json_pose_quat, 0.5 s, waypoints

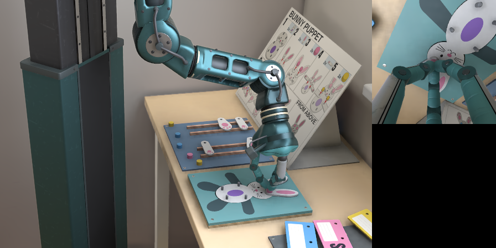R 331 115 37, 0 0 -100, -75 66 0, 0, tips 0 -6 153, 7 4 153, -7 4 153. Base. Camera 722 -1007 831, -42 77 -48, 87 49 3
{"arm": {"position": [0.331, 0.115, 0.037], "rotation": [0.001, 0.411, -0.912, -0.001], "gripper": 0.000, "thumb": [0.000, -0.006, 0.153], "index": [0.007, 0.004, 0.153], "middle": [-0.007, 0.004, 0.153]}, "base": [0.000, 0.000, 0.000]}

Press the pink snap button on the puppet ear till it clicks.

{"arm": {"position": [0.330, 0.114, 0.037], "rotation": [0.001, 0.411, -0.912, 0.000], "gripper": 0.044, "thumb": [0.000, 0.022, 0.133], "index": [-0.027, -0.016, 0.122], "middle": [0.027, -0.016, 0.122]}}
